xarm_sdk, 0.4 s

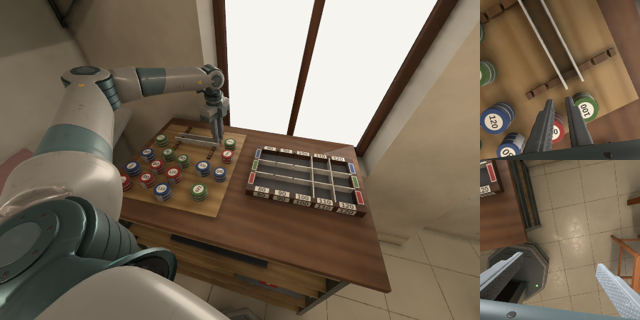R 473 -338 283, 0 0 -100, 0 -100 0, 128. L 607 502 83, 0 -1 -100, 100 2 0, 20. Base. Head 35 43. Camera 122 48 579, 59 41 -69, 57 -82 0
right.set_servo_cartesian([473.2, -338.2, 283.2, -179.9, 0.1, 0.0])
right.set_gripper_position(850)
left.set_servo_cartesian([607.1, 502.2, 83.0, -179.9, 0.4, 91.3])
left.set_gripper_position(134)
base.move(0.0, 0.0, 0.0)
head.move(34.8, 43.5)

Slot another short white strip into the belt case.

right.set_servo_cartesian([473.1, -338.0, 283.6, -179.9, 0.0, 0.0])
left.set_servo_cartesian([588.2, 605.3, 76.1, -180.0, -0.1, 109.5])
base.move(0.1, 0.0, 0.0)
